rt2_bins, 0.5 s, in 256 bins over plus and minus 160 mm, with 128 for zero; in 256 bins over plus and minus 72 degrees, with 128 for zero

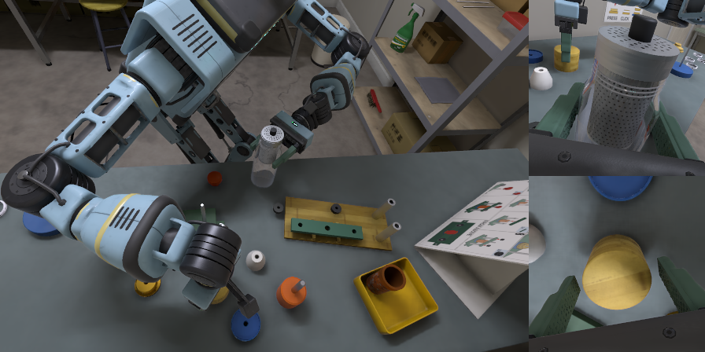R 351 -563 50, -2 0 -100, -8 -100 0, 83. L 316 -256 126, -32 -94 -15, -95 32 0, 66. Base. Camera 426 -653 638, -14 54 -83, 90 42 13

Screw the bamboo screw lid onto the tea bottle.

0 128 128 119 128 128 128 63 128 128 128 128 128 128 127 128 128 128
